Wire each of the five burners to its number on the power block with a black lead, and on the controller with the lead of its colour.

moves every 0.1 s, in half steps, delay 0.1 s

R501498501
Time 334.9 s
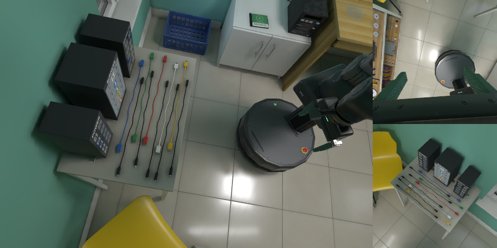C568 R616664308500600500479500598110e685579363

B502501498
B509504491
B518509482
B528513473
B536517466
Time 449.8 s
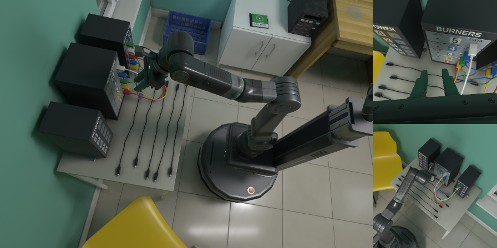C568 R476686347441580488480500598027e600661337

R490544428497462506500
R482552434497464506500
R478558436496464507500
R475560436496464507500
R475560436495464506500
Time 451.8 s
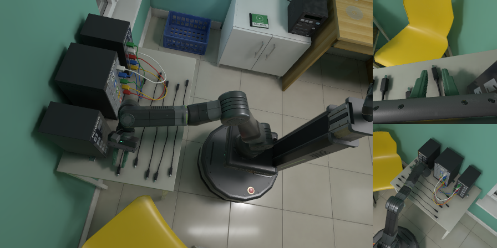C568 R459739290481564426403500524027e561678332

hold
hold
hold
R502498504
hold
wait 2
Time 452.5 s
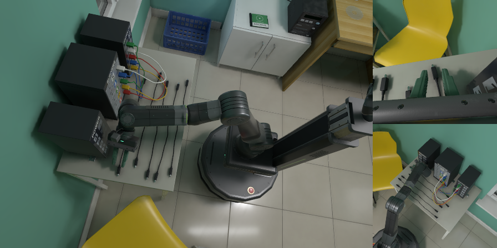C568 R459739291481564426403500524027e561678332

R501508487500498500500
R498518476
R498526479499498499500
R500526489
R501520496
R503510500
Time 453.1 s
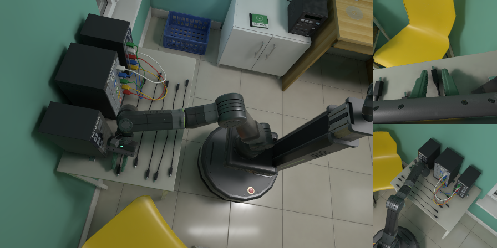C568 R458745287483564425403500523027e559680330

hold
R501500501
R501498499500500500473
hold
hold
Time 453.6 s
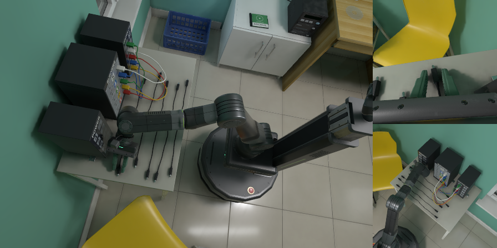C568 R458746287483564425403501523027e559680330

R501498501
hold
hold
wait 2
R514480499500504500500
R527462495500508500500
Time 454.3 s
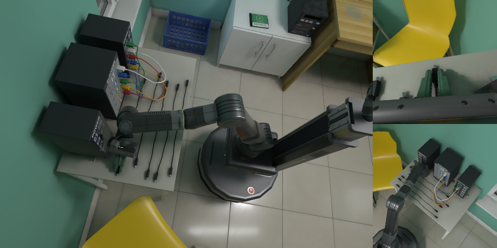C568 R459745287482564425403501524011e560679330

R543448480501510501500
R554450462501508501500
R564454445
R571460432
R572462428499498499500
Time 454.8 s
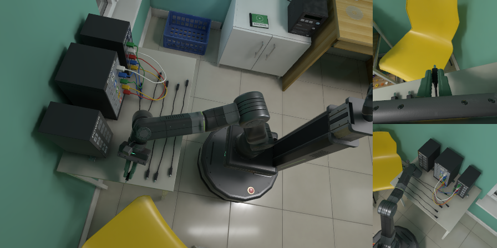C568 R474732275477564427404500529011e577669327

R572460428
R571462426500496500500
R572462425
R572462428
R568462435
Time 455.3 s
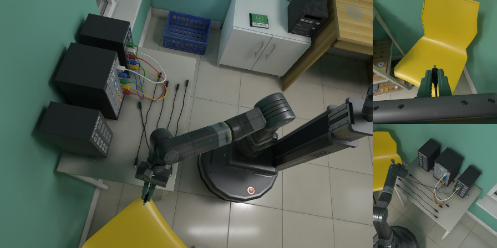C568 R493722254479564427404500528011e593664324

R553470451
R536480470500504500500
R511492500500512500500
R491502527500520500500
R471510555500528500500
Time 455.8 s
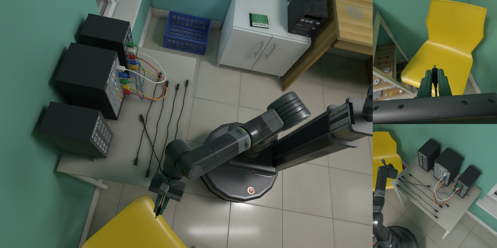C568 R500718250473565429407500535011e601662325

R460518572500534500500
R455520581499536501500
R454520583500538500500
R454520583500538500500
R455520581501538501500
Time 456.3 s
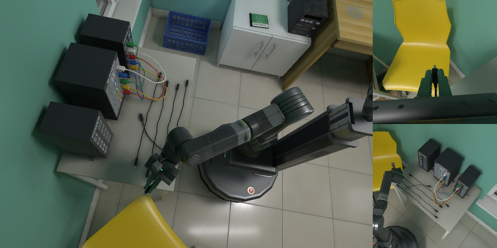C568 R488724270451564441423501564011e603661329

R457520582501538501500
R455520584500538500500
R455520584500538500500
R457520582500538500500
R457520582501538501500
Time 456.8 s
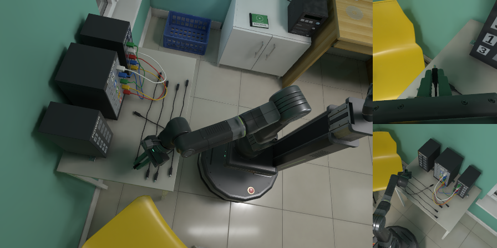C568 R475730293434564462451501587011e601661330

R458520584501538501500
R458518581500538500500
R458518575500538500500
R458514557501538501500
R459508538501538501500
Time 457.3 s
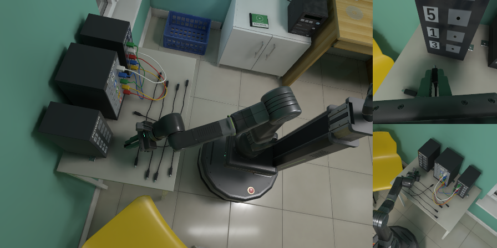C568 R463735313425564487484500599011e593663329

R458506522500538500500
R462504511500534500500
R472500507500526503500
R482496505500518503500
hold
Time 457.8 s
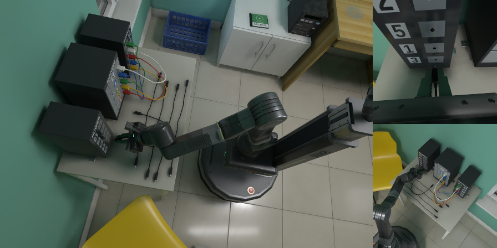C568 R454736317424564509511500599011e584667325

hold
hold
R501500501500502500500
hold
R496500502
R492498503
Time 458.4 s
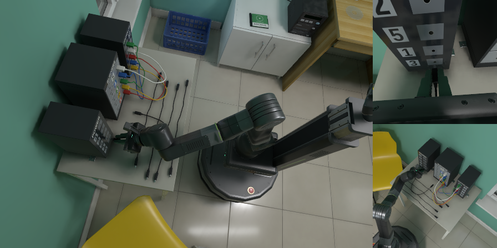C568 R454736317424564510513500599011e583667325

R492500503499500499500
R492498503
R486500503500500503500
R482504502
R480504504500498503500
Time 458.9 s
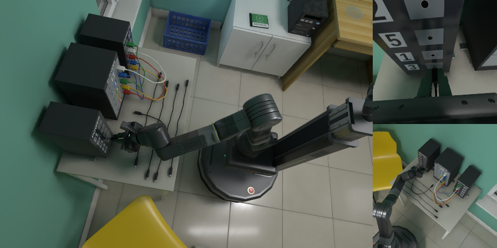C568 R451736317424564510513500599011e580668324

R475506504499498504500
hold
R482506502500500503500
hold
hold
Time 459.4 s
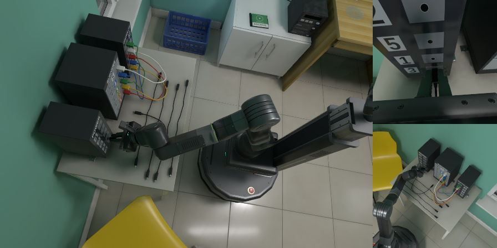C568 R450736317423563510513500599011e579669324

R490502502
R497500500500498500500
R503498500
R507496498500500500500
R508496500
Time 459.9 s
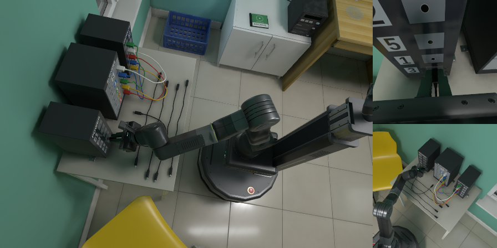C568 R450736318424564510512500599011e580668324

hold
hold
R504496501500500497510
R501498501
hold
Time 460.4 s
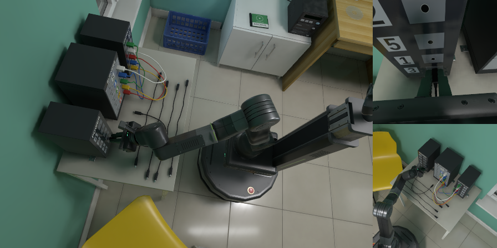C568 R450736317424564510513500599011e580669324

hold
R503498500
R506496500
R522486496
R544476497499500501503
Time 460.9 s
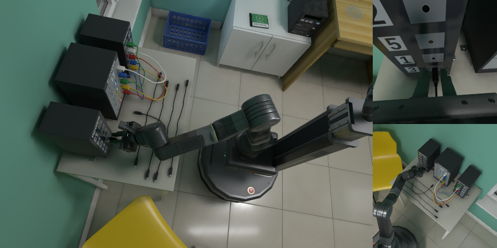C568 R452735317424565510513500599021e582668325

R561470507
R572476525500500500500
R573488551500502500500
R567500572500504500500
R566506582
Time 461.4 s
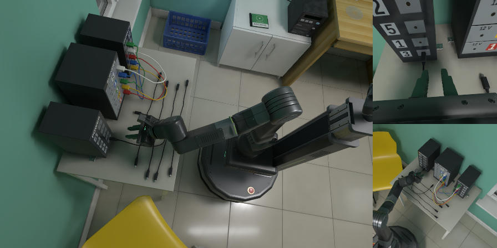C568 R469731327424564510514500599024e599662331

R566508582501502499500
R560510582501504499500
R547514579500504500500
R515522566500504500500
R484526550500504500500
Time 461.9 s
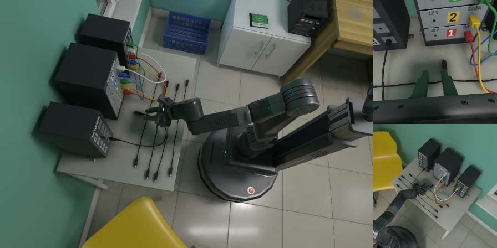C568 R482735348424564512516500599024e610659336

R466526528
R469518513500502500500
R482508505
hold
hold
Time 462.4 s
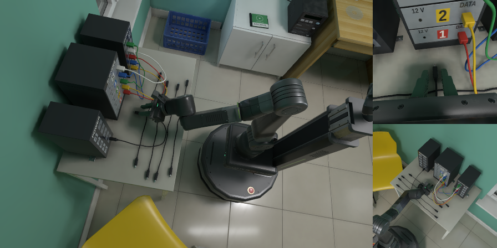C568 R476739352425564513518500598024e602661336

R501498499
R499500499
R489508500
R480518504501500499500
R483526504
R490528502
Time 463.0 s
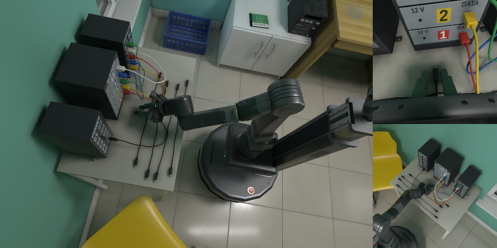C568 R473742352425565514518500598024e597662336

R497520500
R500512500
hold
hold
R501498499
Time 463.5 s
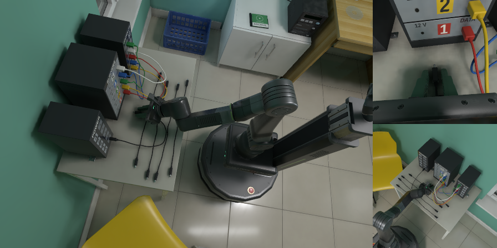C568 R472746352425565514518500598024e595662336

R501498499500500500476
hold
hold
hold
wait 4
R501478493
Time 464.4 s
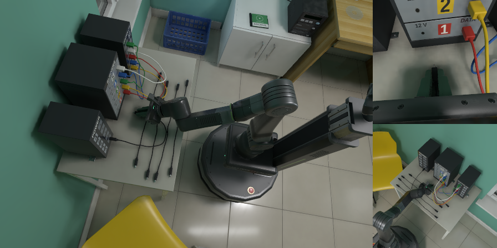C568 R472746352425565514518500598011e595662336

R507458487
R533454484
R558460488500498500500
R562460492
R548456495
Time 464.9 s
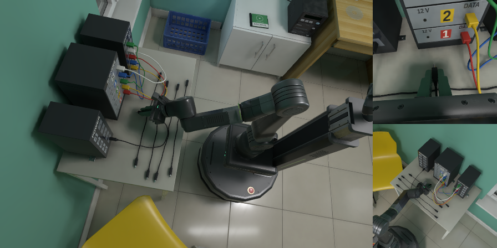C568 R480736349425564513517500599011e609660336

R506442497500498500500
R463426499
R436424498
R429428500
R428448504500498500500
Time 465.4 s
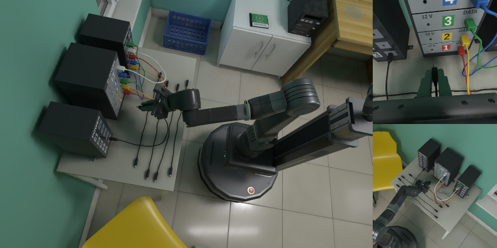C568 R474719348425565512516500599011e606660336

R432468506
R444486508
R459496506
R480500504
hold
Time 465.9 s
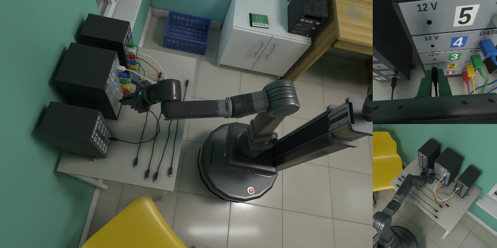C568 R459713350425565512515500599011e594663335

hold
hold
hold
hold
hold
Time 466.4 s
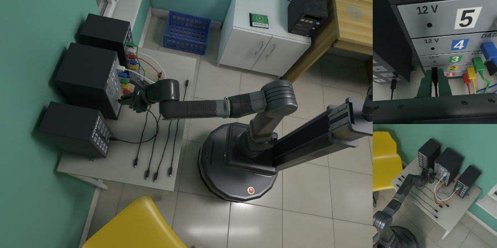C568 R459713350425565512515500599011e594663335

R501498499
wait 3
R499500501
R494500503
R492500503
R490498502
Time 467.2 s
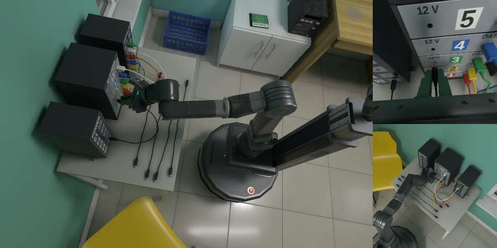C568 R458713350425565512515500599011e593663335

R487500502500500503500
R482502502500498506500
R479504502
R476504502499500504500
R482504502
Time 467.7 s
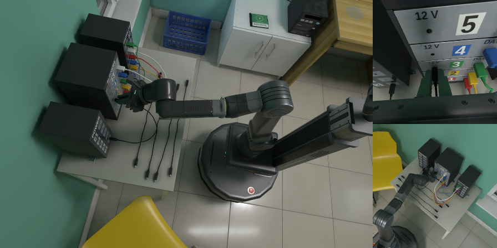C568 R455713351424564512515500599011e590664335

hold
hold
hold
R489502500500500503500
R496500499500500500500
R501498499
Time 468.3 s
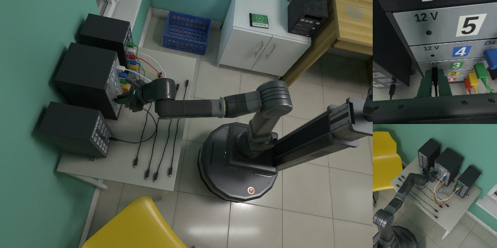C568 R455713351424564512515500599011e590664335

R507496498500500500500
R507496498
hold
R507496498
hold
R507496498500500500510
R504496498500500500505
R503496500499498499509
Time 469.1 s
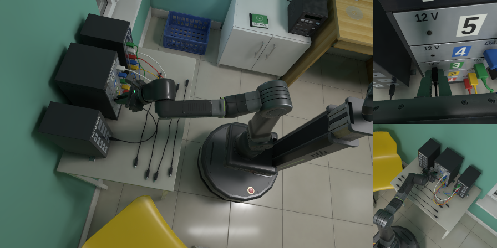C568 R455713351424564512515500599011e591664335

hold
R503498500500500500500
hold
hold
hold
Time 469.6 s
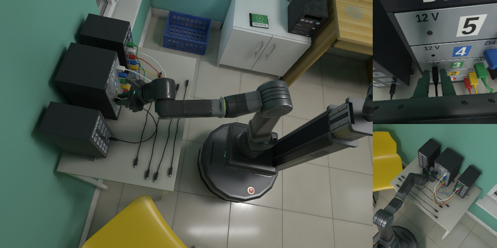C568 R456713351424565511515500599020e591664335

R504496498
R522486496
R545476492500498500504
R566470485500492500500
R574472476500484500500
R574482467500474500500
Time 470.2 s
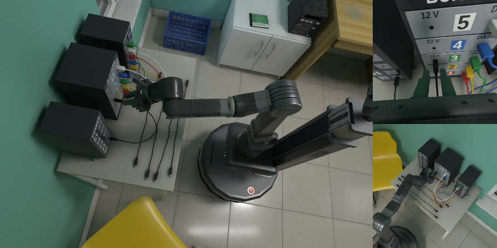C568 R466708348424564508511500599024e604660336

R568494462500468500500
R566498460500464500500
R566500460499464499500
R562500459499464499500
R558504458500464500500
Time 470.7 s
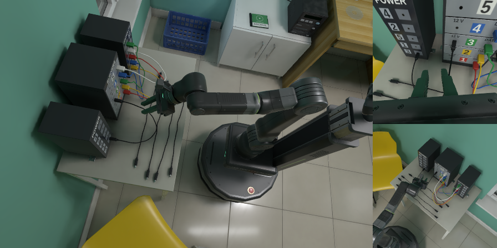C568 R484707338425564485480500598024e621659337

R549510458501464499500
R541516456501462499500
R531524452499462499500
R522530450499464499500
R509538449500464500500
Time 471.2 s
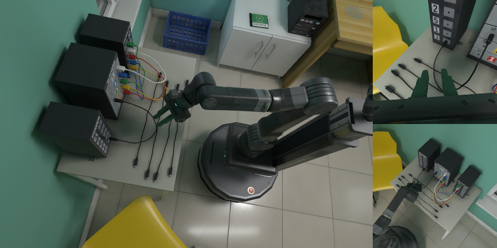C568 R496711325435564460448500585024e625659338

R501544446500464500500
R496548445500464500500
R495548444500462500500
R491548448500464500500
R487546452500464500500
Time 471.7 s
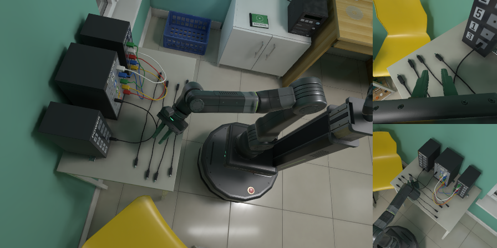C568 R495724310452564440422500563024e611659337

R478540458500464500500
R472538466500464500500
R461534475499464499500
R453530484499464499500
R447524492500466500500
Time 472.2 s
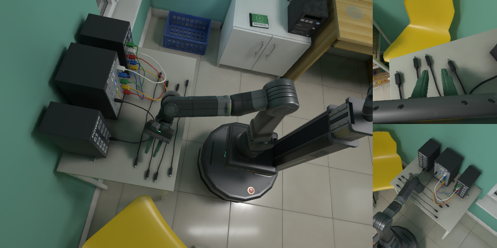C568 R487734301475564428406500533024e587665336

R448518498500468500500
R457512499500476500500
R472508501500486500500
R489502500499492501500
hold
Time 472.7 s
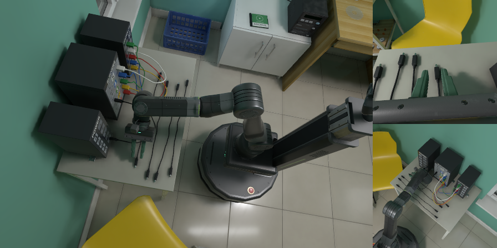C568 R476739300492565424401500511024e570673336

hold
hold
hold
hold
R500508489
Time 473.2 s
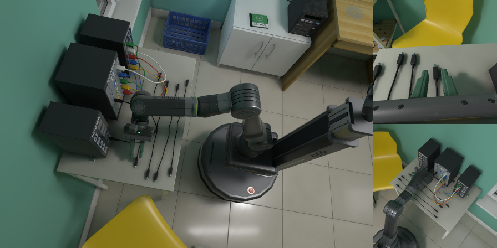C568 R475739300492564424401500510024e570673336

R501518479
R501526482
R501526490
R501520496
R501510499
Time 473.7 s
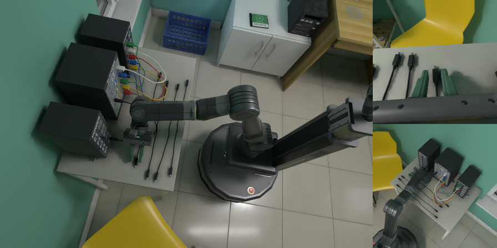C568 R475745296492564424401500510024e568674335

hold
hold
R503498500501500501476
hold
R501498501500500500500
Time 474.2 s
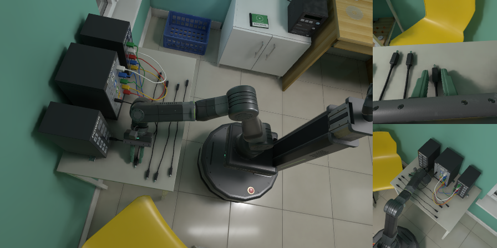C568 R475746296492565424401500510024e568674335

hold
hold
hold
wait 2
R504476498500506500500
R508454494500512500500
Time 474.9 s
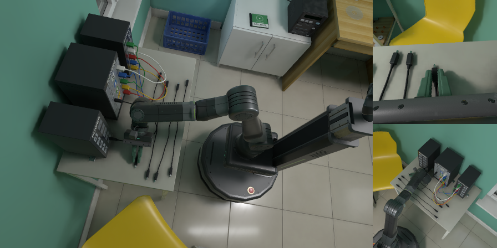C568 R475744296491564424401500512011e569673335

R532450477500512500500
R555458458500510500500
R571464443
R581472436500504500500
R585476434
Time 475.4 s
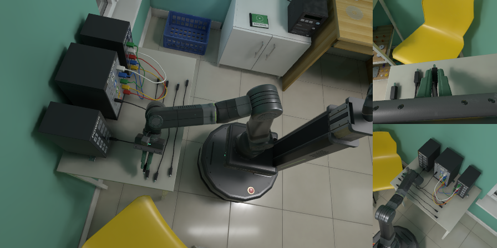C568 R490734284485564425402500520011e588665332

R585474434500502500500
R584474436500502500500
R584476436500502500500
R584476436500502500500
R584474436500502500500
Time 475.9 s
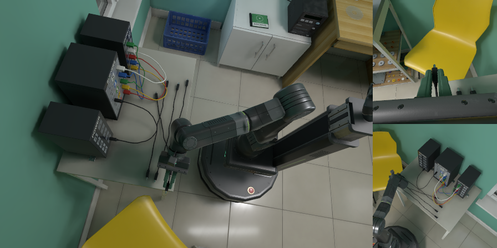C568 R513727266483565426403500523011e609660332

R584474436500504500500
R584476436
R584476436500502500500
R581476436
R577476440499502499500
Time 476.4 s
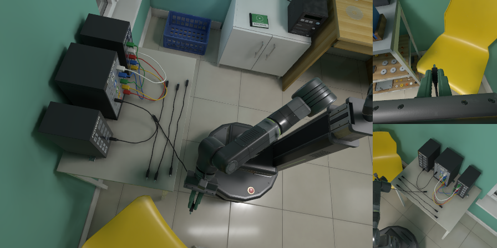C568 R535721248480565426403499525011e624659338

R570480448499504499500
R547484467500506500500
R521490489500510500500
R488496522497518500500
R465502550499524501500
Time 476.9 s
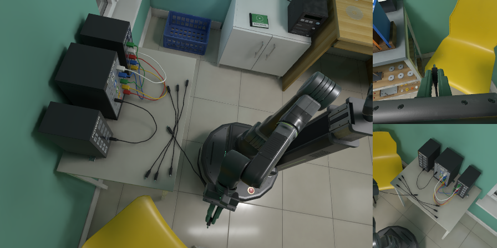C568 R544717242474564428406500534011e629659344

R446508570500530500500
R434508581500536500500
R431510586500538500500
R430510588500538500500
R430510588501540501500
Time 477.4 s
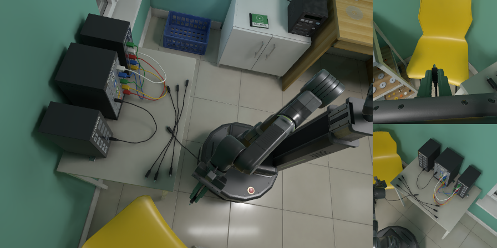C568 R528719263453564439421501562011e633659346

R433510588503540500500
R433510588501538499500
R431510589500538500500
R431510589501540501500
R431510589501540501500
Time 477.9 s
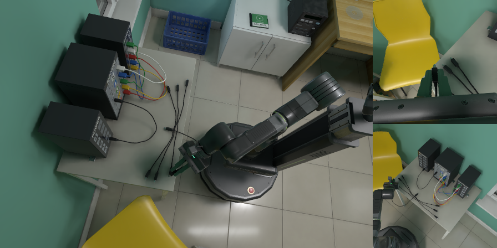C568 R510722287435565460448500586011e631659342

R433510588500538500500
R430510585500538500500
R425508575501540501500
R419506564501540501500
R410504550501538501500
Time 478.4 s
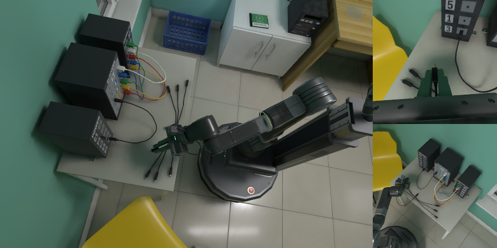C568 R490724308425565486482500598011e619659336

R404502539500538500500
R399502527500536500500
R399500521501534501500
R409502516501524501500
R426502513500514500500
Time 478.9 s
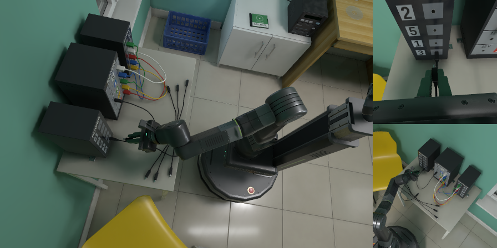C568 R464725315424565509512500599011e594663327

R444500511
R459500506500502503500
R479500505
hold
R503498500500500500500
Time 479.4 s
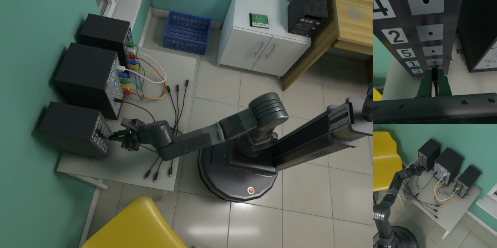C568 R454726317424564512515500599011e586666325

R503498500
hold
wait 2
R499498501
R496498504
R493498505
